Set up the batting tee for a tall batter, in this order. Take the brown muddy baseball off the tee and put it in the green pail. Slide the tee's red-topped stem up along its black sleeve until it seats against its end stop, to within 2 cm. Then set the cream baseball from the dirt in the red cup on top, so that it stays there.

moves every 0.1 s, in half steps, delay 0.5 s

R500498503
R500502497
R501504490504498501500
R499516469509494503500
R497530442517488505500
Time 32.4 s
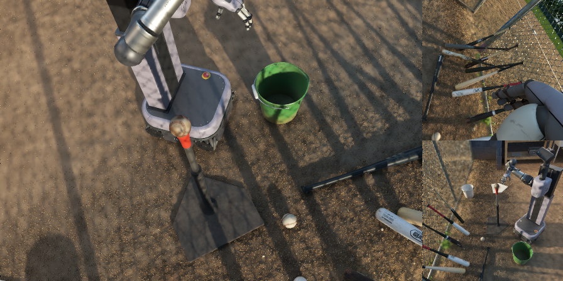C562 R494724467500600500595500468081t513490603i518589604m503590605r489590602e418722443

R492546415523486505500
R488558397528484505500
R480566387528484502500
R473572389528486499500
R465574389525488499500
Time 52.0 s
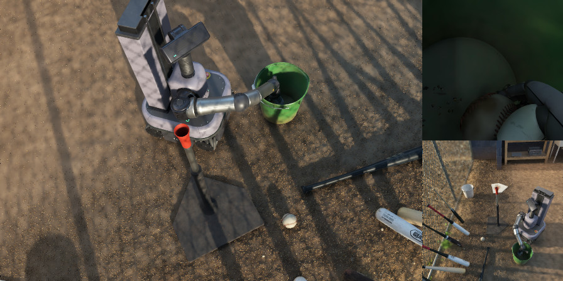C562 R540992555460590516581543459062t512501605i518574606m503576606r490573603e493906509

Rt500497500i500506500m500506500r500507500
Rt500495500i499508500m500507500r500511499
Rm500506499r500508499
R500498500t500495499i499505499m500506500r500507500
R501490499i500503499m500504500r500505500
R503474497500502497500
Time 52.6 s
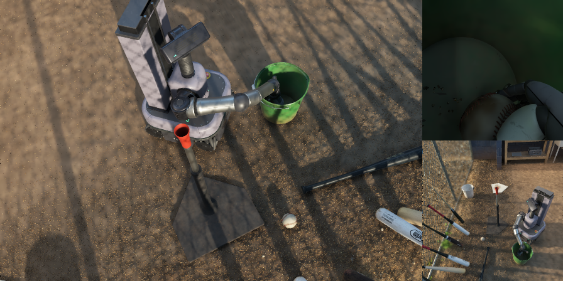C562 R540992555460590516581543459070t512497605i518578605m503580606r489576603e493906509

R504440496501504496500
R504408493503506491500
R500378489504506487500e482412461
R494362483505506483500e473402453
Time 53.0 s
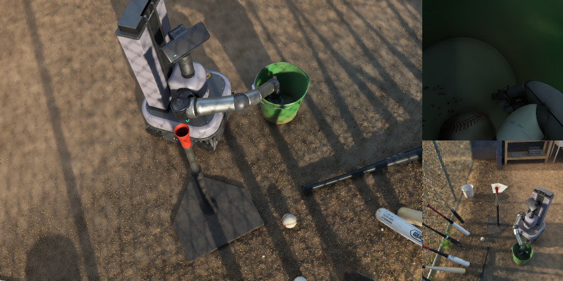C562 R540992555460590516581543459081t512491604i518587605m503588605r489587602e493906509

R488354483507506481500e463398448
R481352482507504481500e455400449
R478352479507504481500e449406449
R474352478505504483500e444412449
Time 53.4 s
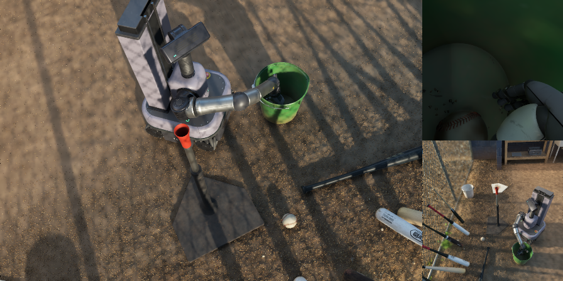C562 R541982554463591517581541458081t512490603i518589604m503590606r489590602e492896505

R474354475507504481500e439420448
R473354474507502481500e434426448
R470356468507504481500e429432446
R467358465507504481500e424440447
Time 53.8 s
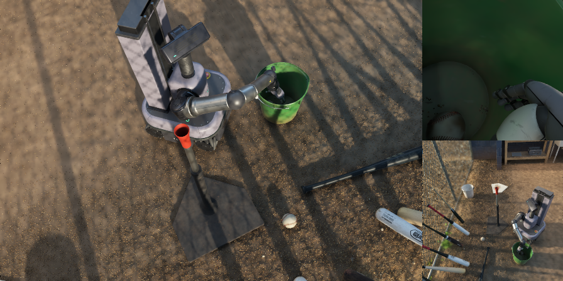C562 R539960552473594521583534456081t512490603i518589604m503590606r489590602e485880497

R465360461508506480500e420448445
R461362457507506479500e417454445
R459364450507506479500e414462443
R456366444508508477500e411470443
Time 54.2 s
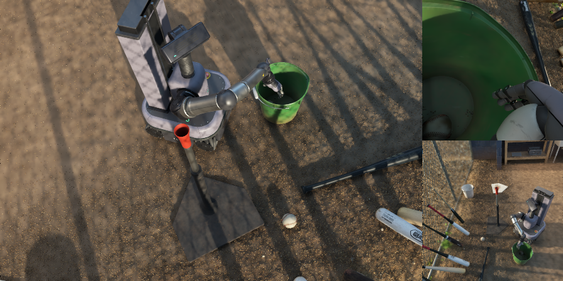C562 R536939548482595525585528456081t512490603i518589604m503590606r489590602e478870490

R453370439507510476500e410478441
R452376432508512474500
R449382426508512474500
R444388419509514473500
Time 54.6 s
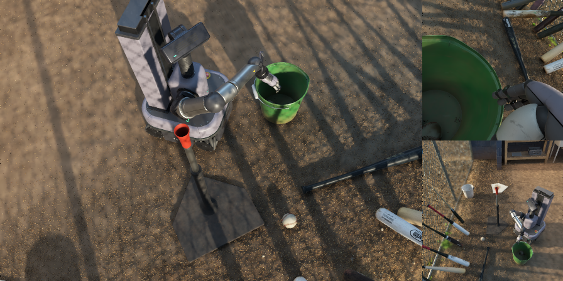C562 R531917542494595529587520454081t512490603i518589604m503590606r489590602e465861482

R440392415508516472500e408518437
R437398412508518472500e419534434
R434402410508518469500e433548431
R431408407508520469500e439556433
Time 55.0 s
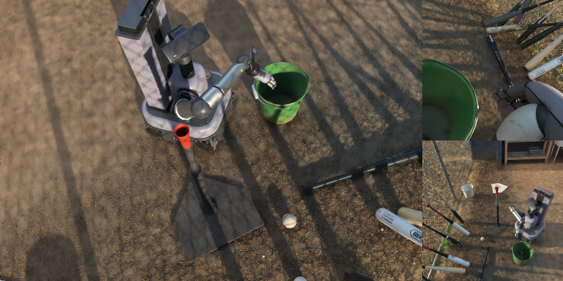C562 R523893531510594534586509450081t512490603i518589604m503590606r489590602e447857470

R427412403508520466500e442562436
R424416403508522466500e442564445
R419420403508522463500e444564452
R413424406508524463500e442564459
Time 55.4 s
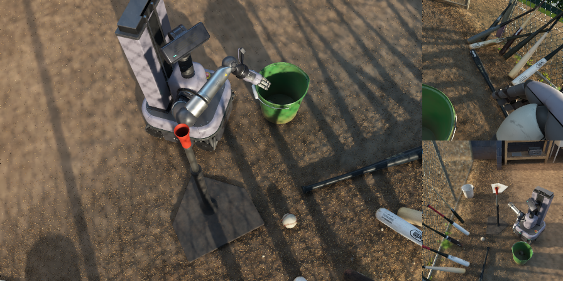C562 R516878520525590536583499444081t512490603i518589604m503590606r489590602e436859462

R407428409508524460500e445564464
R403430413508524460500e444562472
R399434415506524459500e449562476
R395436419505526457500t500505501i500495501m500494500r500494500e450560480
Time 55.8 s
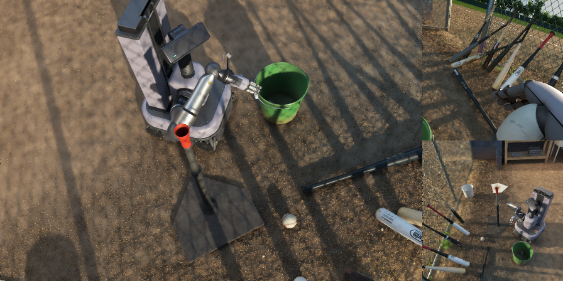C562 R504862502548580536574486434081t512490603i518589604m503590606r489590602e424871450

R392440422505526457500t500511501i500488501m500488500r500488500e456558483
R389444425506526456500t500513501i500487501m500489500r500488500e459554488
R389450425508528457500t500511500i500490500m500489500r500489500
R389454425509528459500t500506500i500498500m500499499r500495500
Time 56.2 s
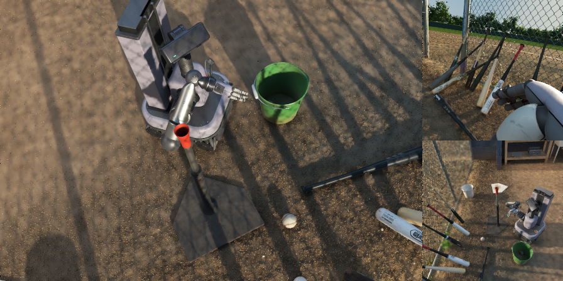C562 R490849488569565532560474424081t512490603i518589604m503590606r489590602e415881445

R389456425510530460500t500501500m500499500r500499500
R392460422512530462500t500505500i500498500m500498500r500499500
R393466418513532463500t501518499i500490500m500493500
R399470412516534466500t500501500i500498500m500497500
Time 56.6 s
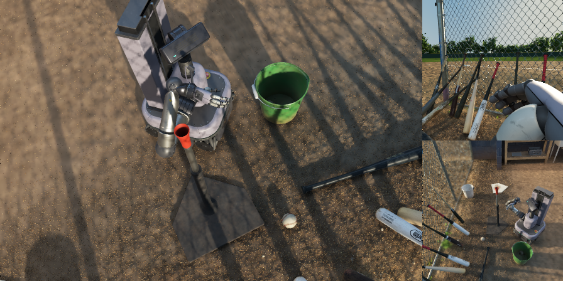C562 R475840476584549524544466417066t512500605i518578606m503579606r489579602e410888443

R405476406519534468500i500501500m500499500r500499500
R413480400523536473500
R421486394526536475500
R431490390529536478500
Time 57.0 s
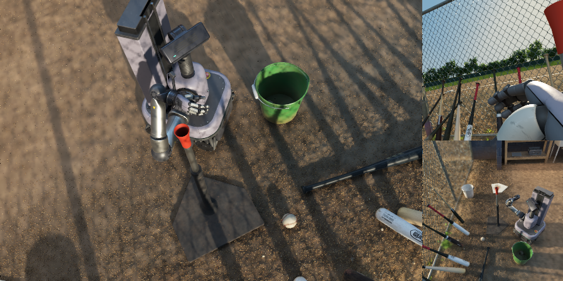C562 R455832461596524510519463409054t512507605i518573606m503575605r489574602e402897442

R444494385531536480500
R458496385531534482500
R481500393528530485500
R499502411522524488500
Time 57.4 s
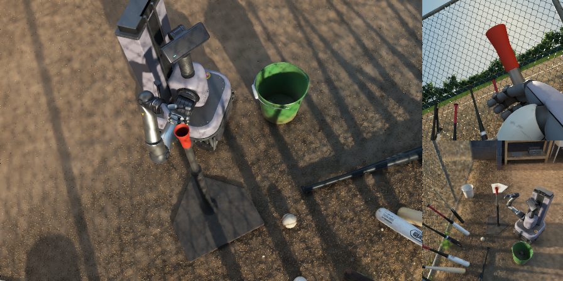C562 R440827446600507493495472404052t512508605i518572606m503572605r489573602e400901442

R511500439515516493500
R516500466
hold
hold
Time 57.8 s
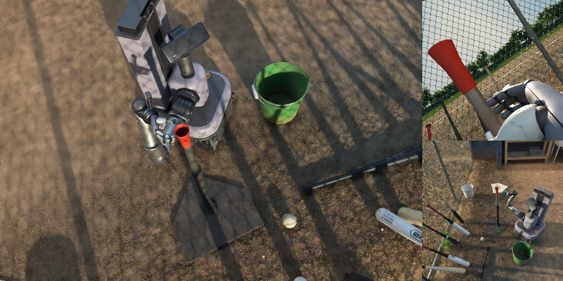C562 R432826429597499477477488403053t512507605i518572606m503572605r489573602e400902442

hold
hold
hold
hold
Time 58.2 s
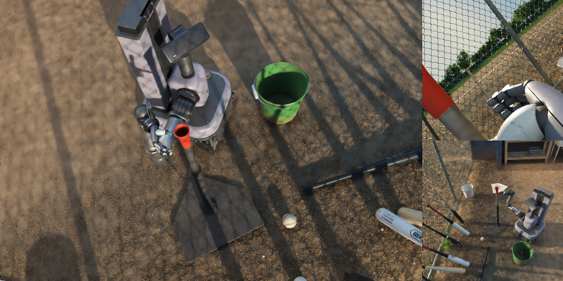C562 R432826417594498467467500406053t512507605i518572606m503572605r489573602e400902442

hold
R503498503
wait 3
R511498497
R522498494
R539498488
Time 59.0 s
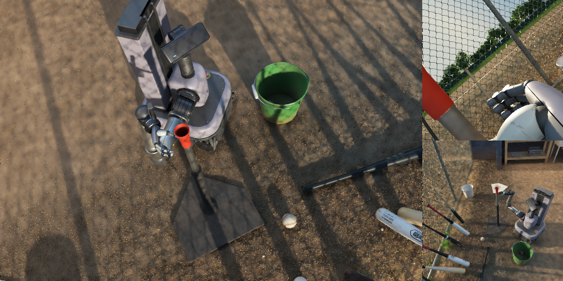C562 R433826416594497466466500406053t512507605i518572606m503572605r489573602e400902442

R552498483t500504500i500497500m500496500r500496500
R562498482i500496500m500495500r500495500
R565498479t500504500m500495500r500495500
R563498480t500504500i500496500m500495500r500495500
R556498482t500504500i500495500m500495500r500495500
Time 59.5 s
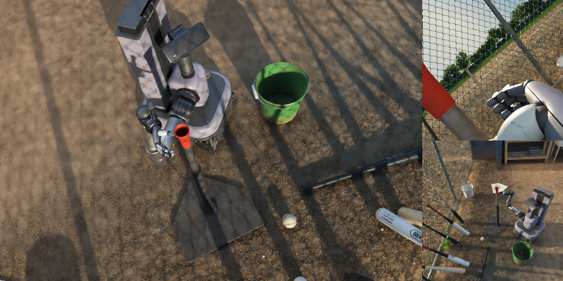C562 R435826416594497466466500406053t512507605i518572606m503572605r489573602e401902441

R544498486t500504500i500495500m500495500r500495500
R530498492t500504500i500494500m500495500r500495500
Rt500504500i500494500m500495500r500495500
Rt500504500i500493500m500495500r500495500
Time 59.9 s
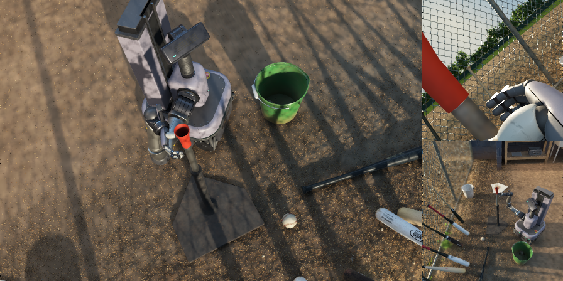C562 R443826413594498466466500406045t512510605i518569606m503568605r490568602e401902441

Rt500505500i500493500m500495500r500495500
Rt500505500i500493500m500495500r500495500
Rt500505500i500493500m500495500r500495500
Rt500505500i500493500m500495500r500495500
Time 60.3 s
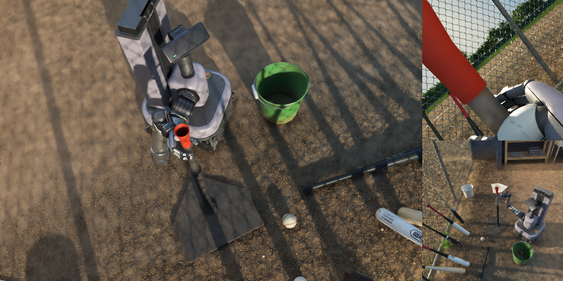C562 R450826410594497466466500406035t513515605i518563606m503561605r490562602e403901441

Rt500505500i500499499m500495500r500495500
Rt500506500m500495500r500495500
Rt500506500m500495500r500495500
Rt500506500m500494500r500494500
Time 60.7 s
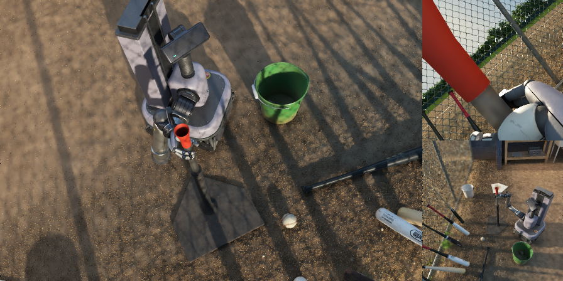C562 R451826410594498466466500406021t513521605i518553606m503554605r490555602e403901441

R501496501t500506500m500494500r500494500
R501492501t500506500r500500499
R500486503t500504499i500498500m500499499r500497499
R500484503t502518492i500491497m501496497r501496498
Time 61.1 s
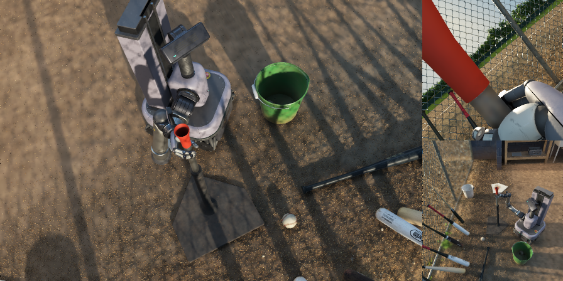C562 R451826410594498466466500406012t513526605i518552606m503549606r490550602e403901441

R500480503t505529484i499484494m501492495r501495498
R499478501t507532480i499482492m501490494r501493497
R497476503t507528483i499485493
R494474503t507526485i500487494
